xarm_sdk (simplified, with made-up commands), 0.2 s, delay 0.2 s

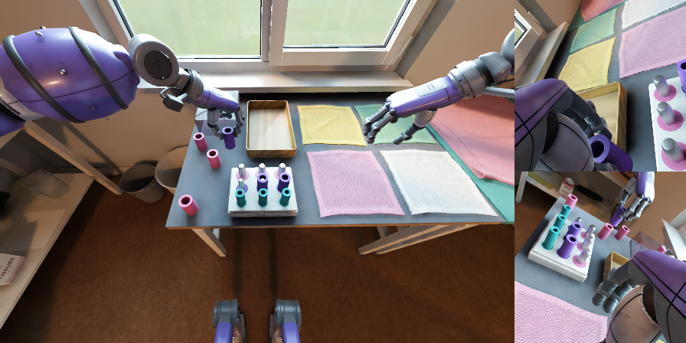R 486 -311 199, 0 0 -100, 20 98 0, 46, tips 15 17 125, 23 77 126, 6 77 125, -10 40 66. L 542 80 164, -1 0 -100, -46 89 1, 23, tips 15 -27 124, 24 -65 126, 6 -65 125, -11 -42 56. Base. Head 0 55. Camera 182 0 493, 57 0 -82, 0 -100 0
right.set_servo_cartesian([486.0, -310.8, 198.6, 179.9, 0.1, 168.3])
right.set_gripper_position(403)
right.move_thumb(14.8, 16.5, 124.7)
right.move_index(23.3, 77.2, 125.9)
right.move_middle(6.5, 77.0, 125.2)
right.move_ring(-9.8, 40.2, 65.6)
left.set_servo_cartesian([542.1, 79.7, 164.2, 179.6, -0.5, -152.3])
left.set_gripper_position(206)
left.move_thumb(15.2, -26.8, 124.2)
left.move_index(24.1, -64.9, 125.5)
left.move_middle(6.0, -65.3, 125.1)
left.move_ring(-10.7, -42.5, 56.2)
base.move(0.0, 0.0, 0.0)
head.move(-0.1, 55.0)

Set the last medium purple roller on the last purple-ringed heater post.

right.set_servo_cartesian([486.0, -311.0, 198.7, 180.0, 0.1, 168.3])
right.set_gripper_position(400)
right.move_thumb(14.8, 16.4, 124.7)
right.move_middle(6.4, 76.3, 125.1)
right.move_ring(-9.9, 40.6, 65.1)
left.set_servo_cartesian([459.3, 51.1, 164.2, 179.0, -1.8, -138.8])
left.set_gripper_position(76)
left.move_thumb(15.7, -38.4, 121.3)
left.move_index(22.9, -57.9, 123.7)
left.move_middle(5.9, -60.4, 123.5)
base.move(-0.1, 0.2, 0.0)
head.move(-0.3, 55.0)
